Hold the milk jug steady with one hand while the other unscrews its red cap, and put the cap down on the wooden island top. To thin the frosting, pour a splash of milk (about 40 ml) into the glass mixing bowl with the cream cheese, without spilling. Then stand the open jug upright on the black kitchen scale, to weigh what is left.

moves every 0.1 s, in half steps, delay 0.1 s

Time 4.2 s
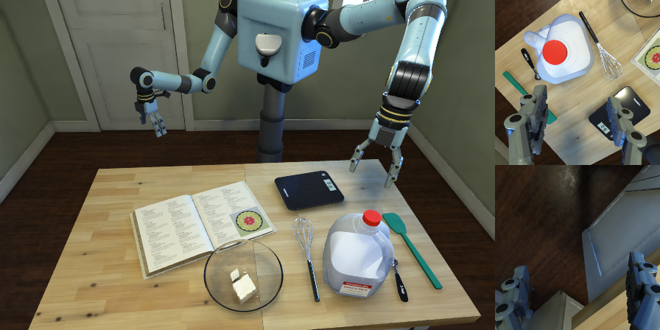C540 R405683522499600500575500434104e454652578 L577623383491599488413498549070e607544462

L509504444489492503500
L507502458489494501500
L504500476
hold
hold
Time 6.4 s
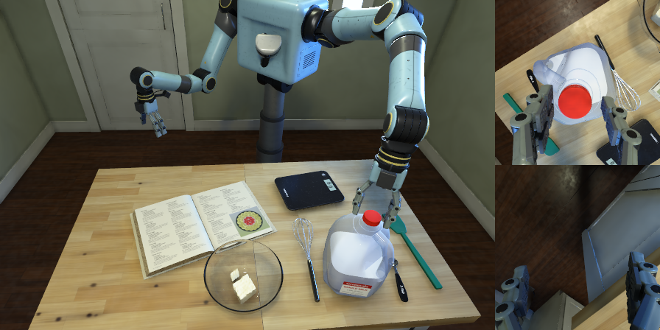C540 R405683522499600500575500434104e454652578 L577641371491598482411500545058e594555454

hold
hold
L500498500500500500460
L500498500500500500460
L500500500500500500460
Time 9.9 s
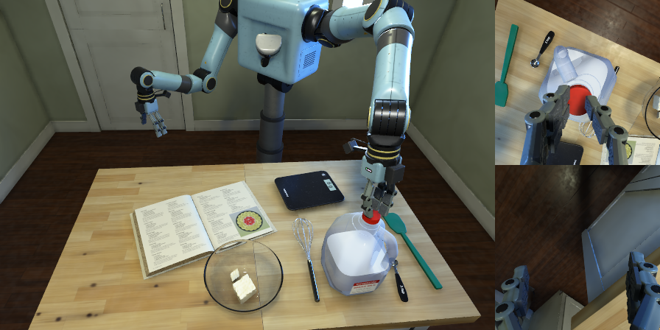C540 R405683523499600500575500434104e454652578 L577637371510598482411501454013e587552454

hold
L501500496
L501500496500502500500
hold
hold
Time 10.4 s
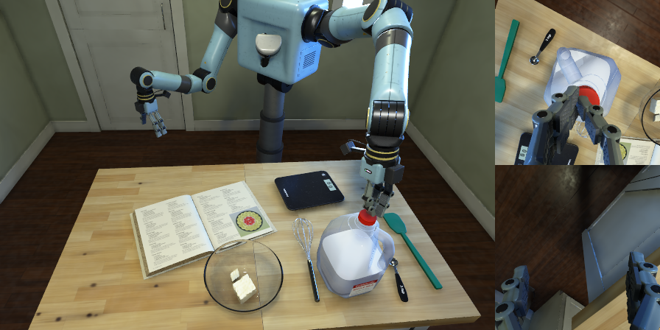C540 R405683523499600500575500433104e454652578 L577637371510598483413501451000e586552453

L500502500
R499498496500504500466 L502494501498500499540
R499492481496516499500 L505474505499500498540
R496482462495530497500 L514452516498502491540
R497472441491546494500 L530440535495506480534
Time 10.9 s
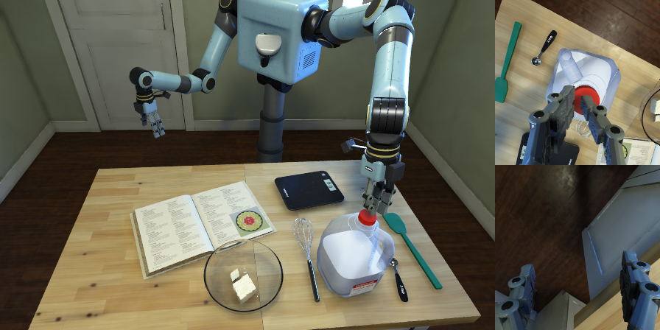C540 R405682518500600498567498426081e453651576 L578633372513598482413502451021e589549455

R496464429490556491500 L538440545487510472500
R500458423490560489500 L532440542477516469500
R502454424492560490500 L518436526467520470500
R503452426493562488500 L505426505457522476500
R505448427496562484500 L495416486449522482500
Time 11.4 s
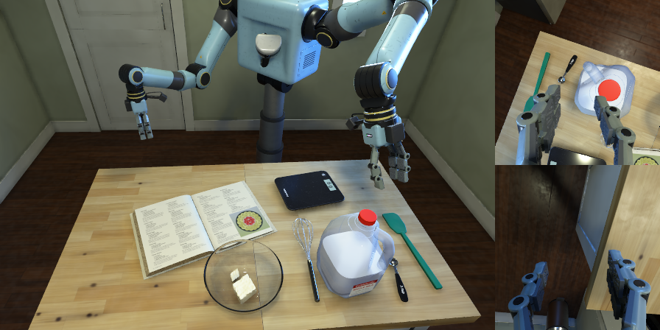C540 R404672500506599490522489403070e449639564 L584617379530585457408513462042e608539465

R509444430496560482500 L494408467445524487500
R510440432498560483500 L500418446446526494500
R512438439501560482500 L516448419451530499500
R516432440503560480500 L528492402460536504500
R519428445506558479500 L536546404474540505500
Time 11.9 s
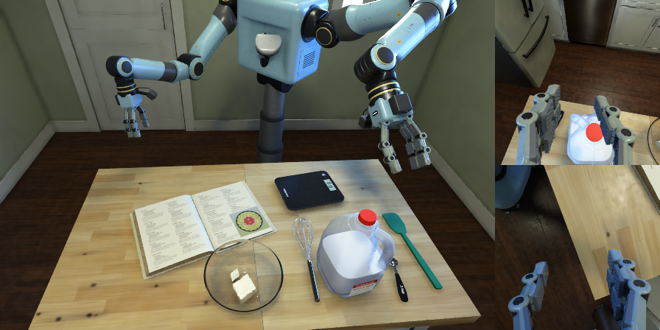C540 R407657483515598484468490406070e444623553 L585601364517557420402504481042e624549469

R520426447506558479500 L538586421484544506500
R521424454505560481500 L534612443488546507500
R520424458505560481500 L529616462487546509500
R522422458505560481500 L525604484487542509500e535626518
R521424460505558481500 L518582496485536508500e528604520
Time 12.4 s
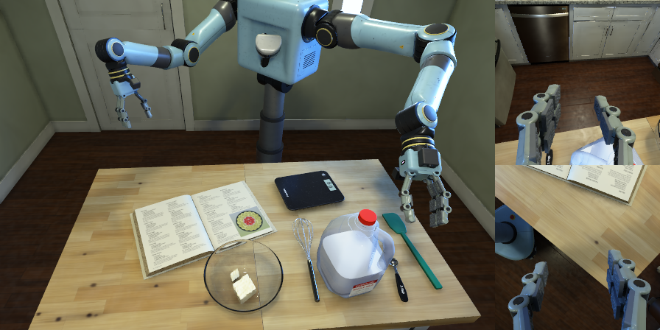C540 R412638471523595479425504434070e442606546 L592626350482548414402497519042e634577470

R525424461505558481500 L509564505483528510500e515560512
R522432464505554483500 L507552512486524507500e506526508
R516448473504542486500 L502540517488520505500e505518505
R511466482503528490500 L507524512488512505500e505516505
R509476488500520494500 L509520513488510505500e504516507
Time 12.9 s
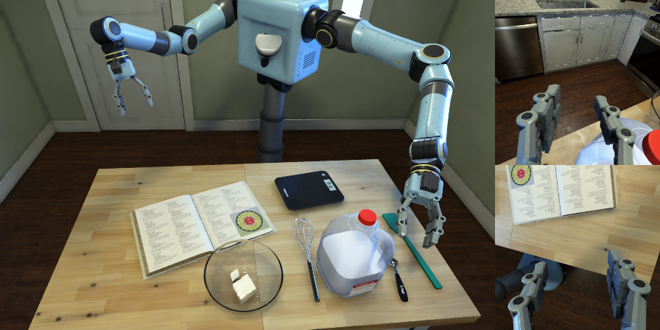C540 R417624463526593473406517469070e442595542 L594638352462535414408494538042e636587472

R508476488500520494500 L508520515488510505500e507530512
R510474486500522492500 L505530526486516507500
R513466483503526490500 L509538542475522510500
R513464481502528492500 L514542556468524512500
R513468483500524492500 L517536560467520514500
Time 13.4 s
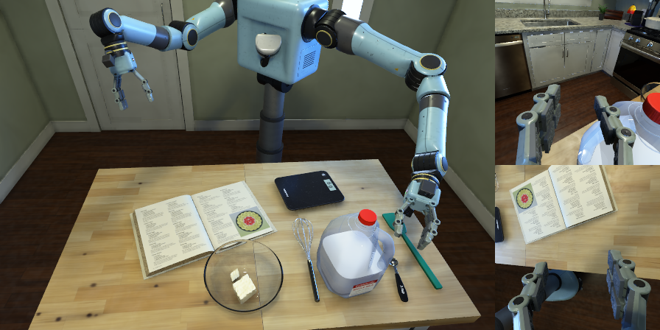C540 R420617458526591469403524490070e443590541 L596646360448517416415496552042e639599477

R509478490500516494500 L514524556472516511500
L513514545477512508500
L508508533482508505500
hold
hold
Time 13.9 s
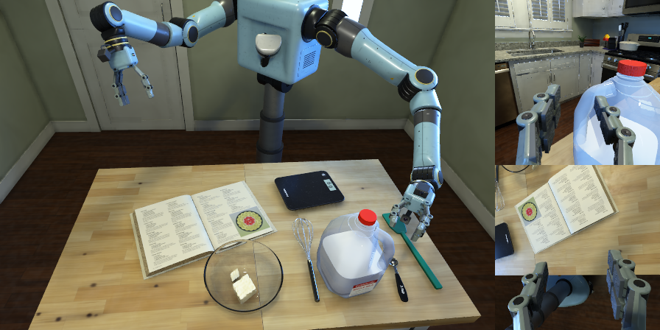C540 R421614457526591467404527496070e443589540 L599650370440498420420500560042e640609483

hold
hold
R500500500
R500508500e500510500 L500508500e501506498
R500524500e500528500 L500524500e501522498
R499542502e500548500 L500542500e500540500
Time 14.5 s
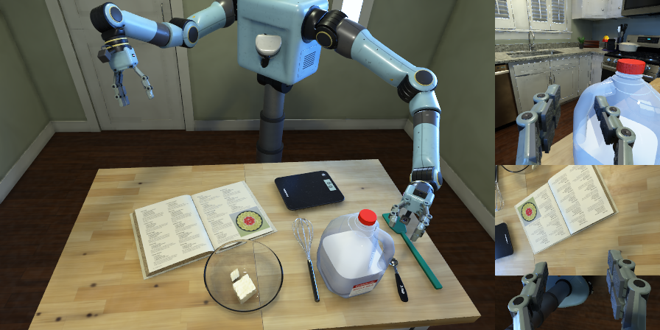C540 R421616457526591467404526496070e443591540 L599652370440498420420500560042e640611483

R500550500e501556498 L500550500e498550501
R500554500e501558498 L499554502e498556501
R502550501e501554498 L499548502e498548499
R499536502e501544498 L500536500e501532496
R499518502 L500518500
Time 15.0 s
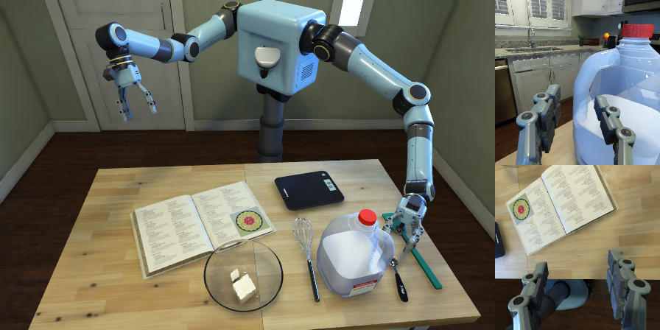C540 R421629457526591467404527496070e443605540 L599664370440498420420500560042e640623483

hold
hold
hold
hold
hold
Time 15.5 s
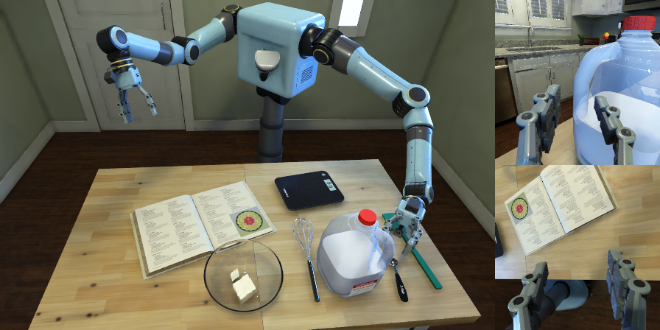C540 R421629457526591467404527496070e443605540 L599665370440498420420500560042e640623482

L493498488500508500500
L484496473501516498500
L481498464502518499500
L478504465504516499500
L479506471504512499500
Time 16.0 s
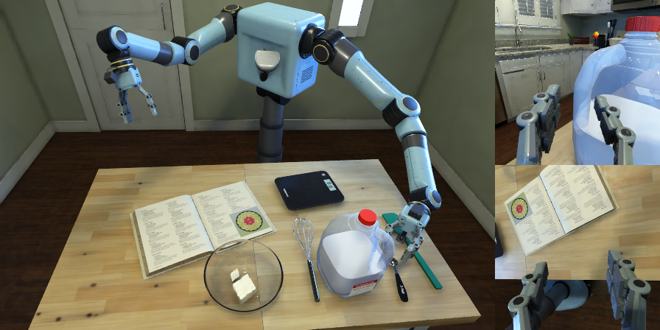C540 R421629457526591467404526496070e443605540 L595665363431499427427500569042e631634478

L477504477
L480500482
L483500485
L489500489
L492498492
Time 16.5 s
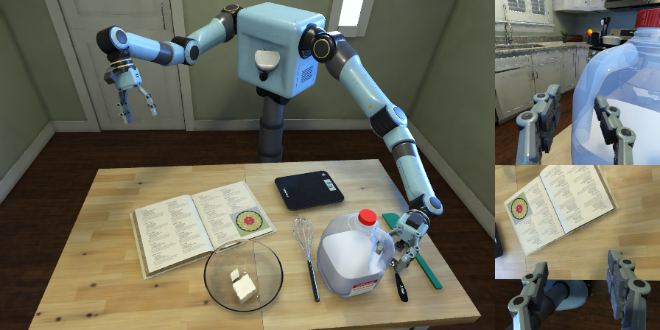C540 R421629457526591467404526496070e443605540 L590665359429500429429499571042e622638473

L494498498
L495500505500498500460
L494500509500500500460
L494500509500500500460
L497498505500500500466
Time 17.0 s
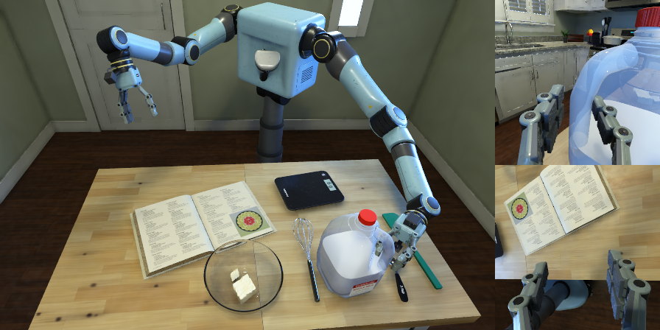C540 R421629457526591467404527496070e443605540 L588665359430500429429499570024e623638475

hold
L500498500500500500500
hold
hold
hold
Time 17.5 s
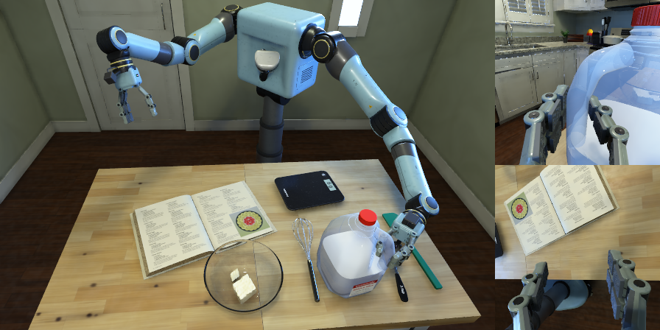C540 R421629457526591467404527496070e443605540 L589665359430500429429500570022e623638475

R502494501 L500492500
R501480502e502484501 L500480500e500482500
R499462502e502464501 L500460500e500464500
R499446504e499448502 L499438502e506448502
R498442508e500444500 L498424506e508446502
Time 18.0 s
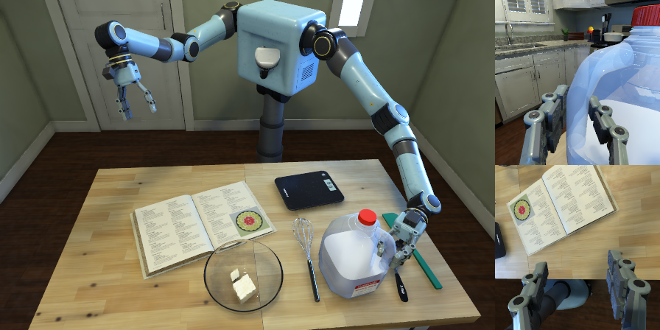C540 R421623456526591467404526496070e443599540 L589661358430502429429504570022e624632475

R498448508e502450501 L498428508e506448502
R498458506e502458501 L499440504503500511500e498456499
R499474504e502470501 L499460504503500511500e488468497
hold
hold
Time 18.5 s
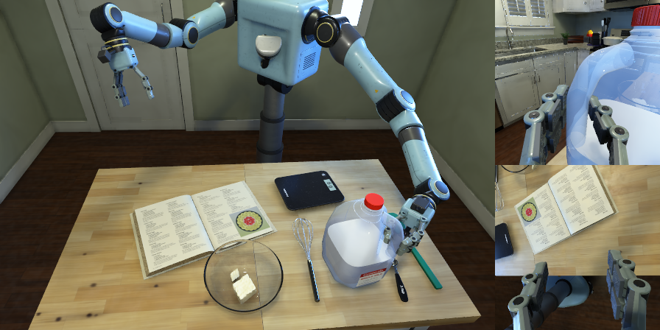C540 R421614456526591467404526496070e443589540 L589651359430502429429502570022e624623475

L499490504503500511500
hold
L499486504505500512500
L497486503505498512500
L498476493503492511500
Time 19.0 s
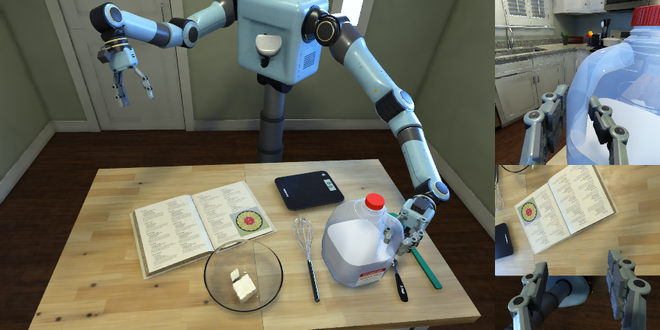C540 R421614456526591467404527496070e443589540 L589651359430501429429501570022e623623475

L496464478501484513500
L477450463501476513500
L450442455501470513500
L422440460499470510500
R498498506 L405444475498476506500
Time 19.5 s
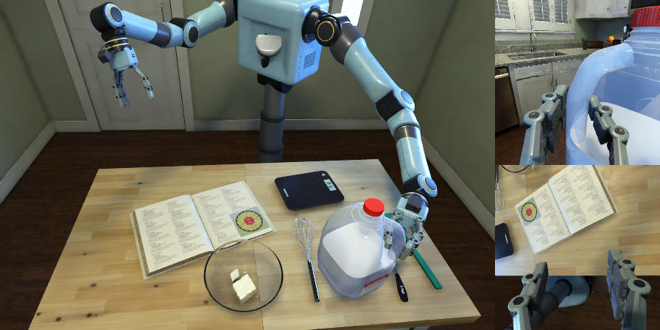C540 R421614456526591467404526496070e443589540 L581642348447498415415502553022e622624474

L401448490499484504500
L402448501497488503500
L405446508497492503500
L404446511498494501500
L404440518498496499500
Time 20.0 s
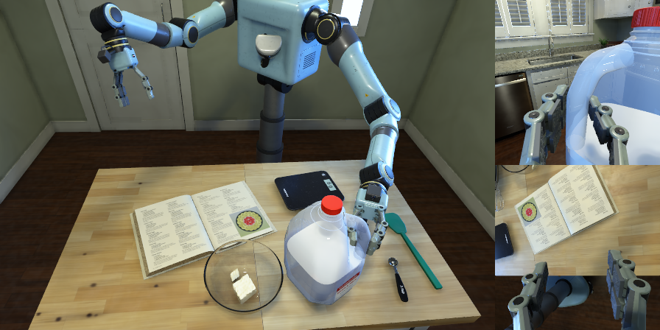C540 R421614456526591467404526496070e443589540 L557632347459500409409509541022e612630473

L404438520496498499500
L404434524496498501500
L405434528496498501500
L406434535496500499500
L404434540497504497500
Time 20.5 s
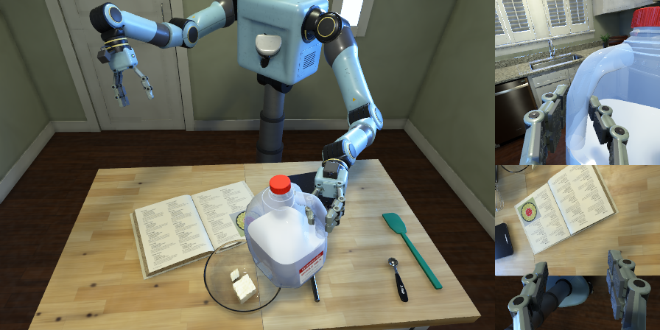C540 R421615456526591467404527496070e443589540 L534620353462503408409519538022e598636471

L405434547497506497500
L405434553497506497500
L406438557497510495500
L405442561497512495500
L403450567495516495500
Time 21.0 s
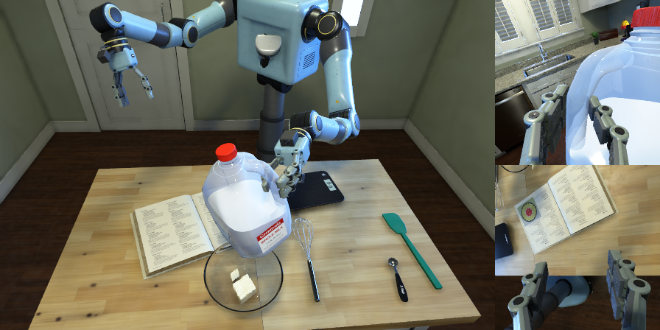C540 R421615456526591467404527496070e443589540 L510608365457508410415530543022e580640471

L404456572496518493500
L404464573496522493500
L403472575496526493500
L402482579495528495500
L403494582495530495500
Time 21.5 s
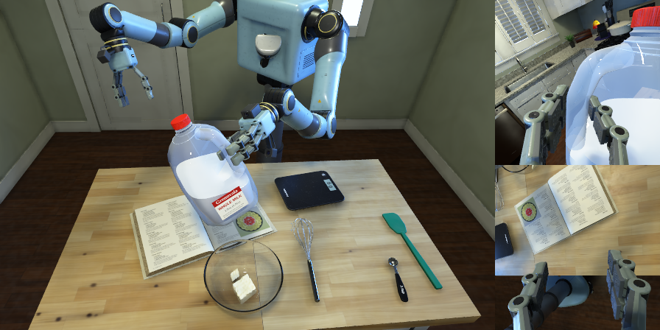C540 R421615456526591467404527496070e443589540 L486602382442512419429542557022e562643476

L405502582495530495500
L408510581497532497500
L412520582496534499500
L416530583498534501500
L420540582499532504500
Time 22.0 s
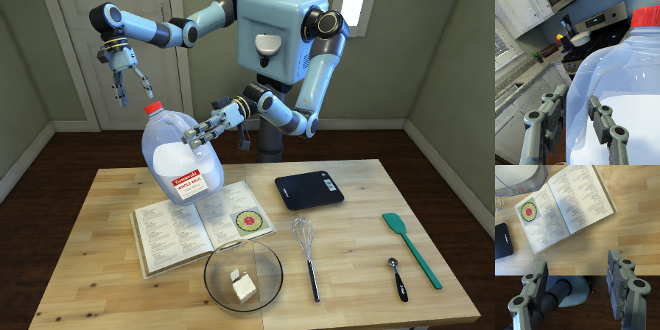C540 R420615456526591467404527496070e443589540 L463608402424513437450549571022e550648485

L424548581500530506500
L431554581502528509500
L437562578506524510500
L450566571508520510500
L461564562509516513500
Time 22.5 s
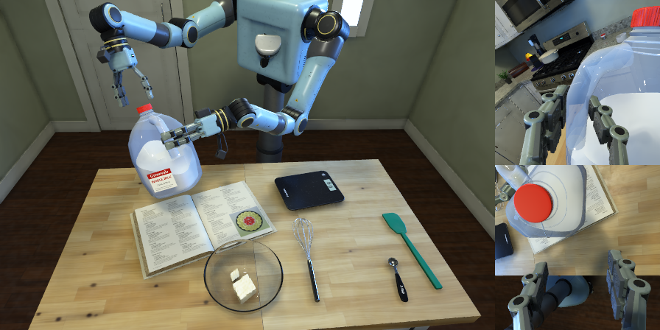C540 R420615457526591467404527496070e443589540 L445624420411509455464547581022e545653499

L471558552510510511500
L480550542511506511500
L489540534512504509500
L493528525510504509500
L498512516
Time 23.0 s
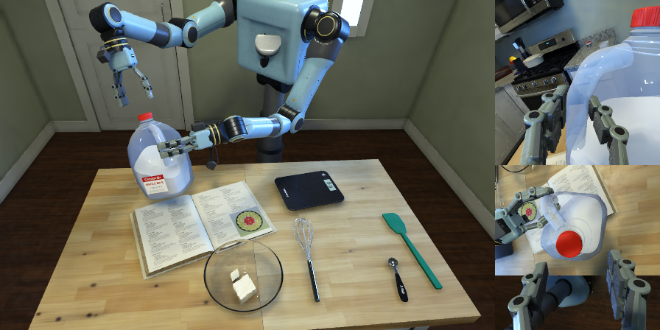C540 R420615457526591467404527496070e443589540 L440638429408506461466540585022e544657508

hold
hold
hold
R514516493500502500486
R525534484
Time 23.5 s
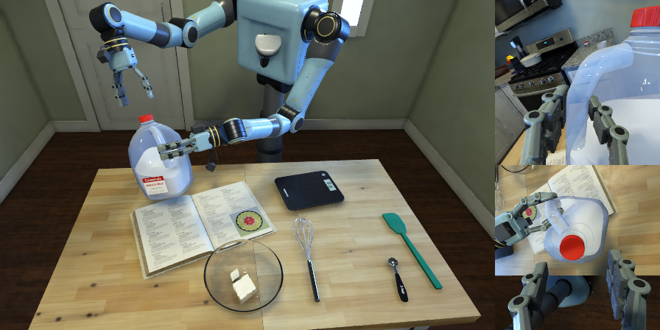C540 R421615456526591467404527497070e444589540 L439639430408506461467540586022e545657508

R529544479
R524540482
R518532488
R512526493
R509516496
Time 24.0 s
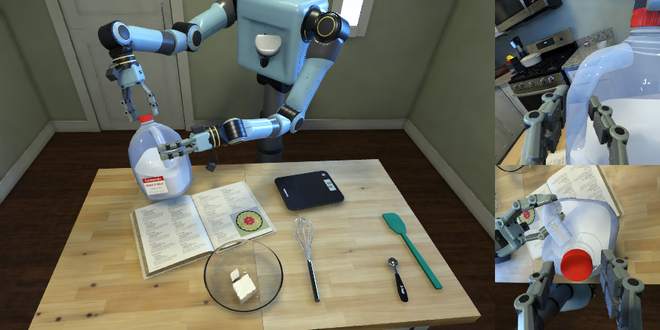C540 R426626451526591467404527497056e447592539 L439639430408506461467539586022e545657508

R506508500
hold
R503498503
hold
R503496503499500502460
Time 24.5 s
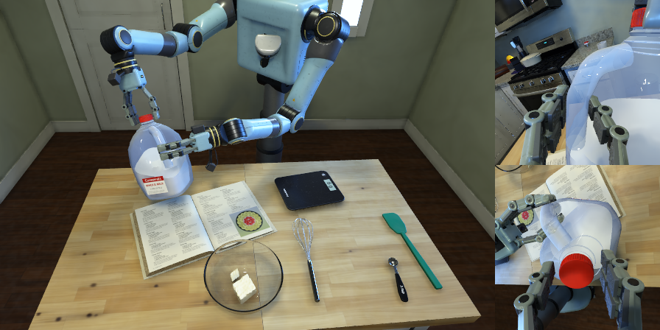C540 R426627451526591467404527497056e448593539 L439639430408506461467539586022e545657508

R503496503499500502460
R503496505500500500460
R501496504500500500460
R501496504500500500490
R501496504500500500490
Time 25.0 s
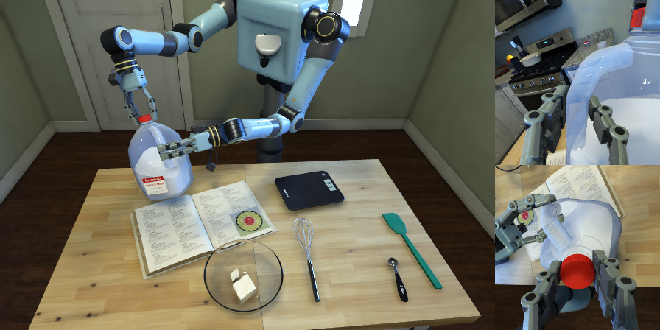C540 R426627451526591467404526497037e448593539 L439639430408506461467539586022e544657508

R503496505498500499490
hold
R501496504494478509500
R501496504482440522500
R503494505472406534500
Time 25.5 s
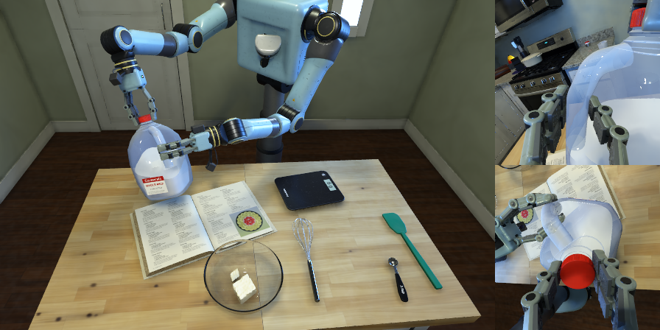C540 R426627450525591466404519482037e448593539 L439639430408506460466540585022e544657509

R506496508469390537500
R506496510471386538500
R504496507469390537500
R503494505469392537500
R502496507469394537500
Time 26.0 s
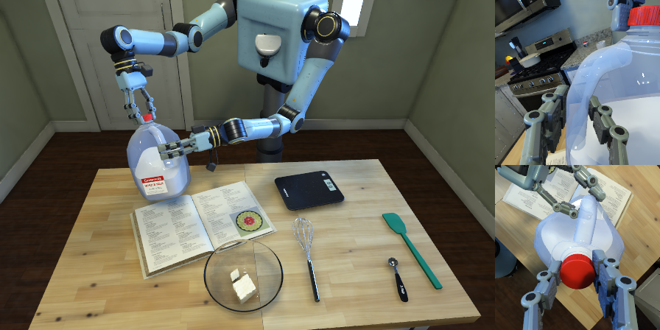C540 R426627450526591467459479411037e448592538 L439639430408506462468540586022e545657508

R502496507467394537500
R503496505467394537500
R503494505467394537500
R503494503467394537500
R503494503465394536500
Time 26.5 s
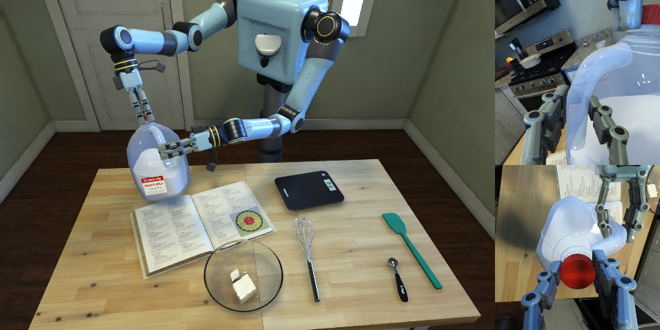C540 R426627451525592469552460424037e448591538 L439639430408507462468541585022e545657508

R503492503463392536500
R503492503464392534500
R503492505466392532500
R505494505466392532500
R505494505466392534500
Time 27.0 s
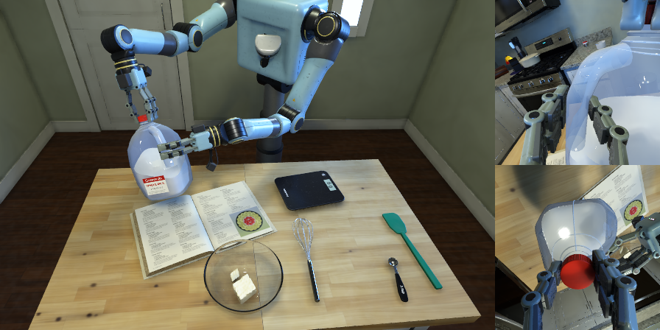C540 R426627451524591467597477508037e448593538 L439639430408507462468540586022e545657508

R507494506468392535500
R505494505470392535500
R506494508470392535500
R506494508470394535500
R505496505469394537500
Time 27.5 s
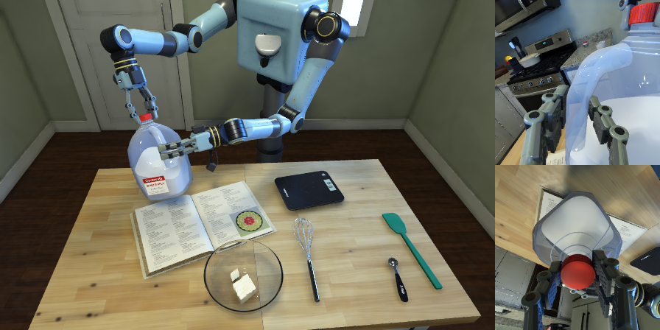C540 R426626451526591466552517584037e447593539 L439639430407506463468540586022e545657508

R503496505469394537500
R505496505469394539500
R505496505469394539500
R504492507475416531500
R502484509488454515500
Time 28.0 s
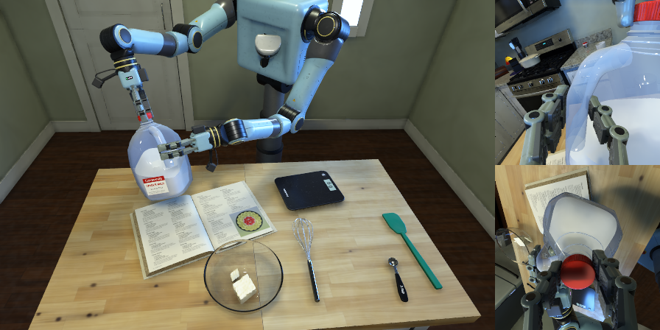C540 R426626451526591466463541583037e447593539 L440639430408506462468540586022e545657508

R496474514
R494466515
R493466517
R496470515
R499478512
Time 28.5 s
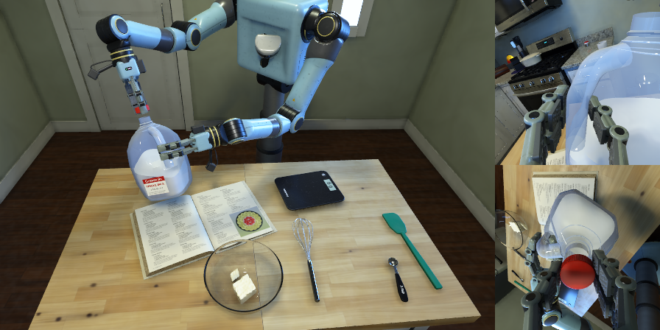C540 R424620454526591467457542580037e446591539 L439639430408507461467539586022e545657508

R500486506
hold
hold
hold
hold
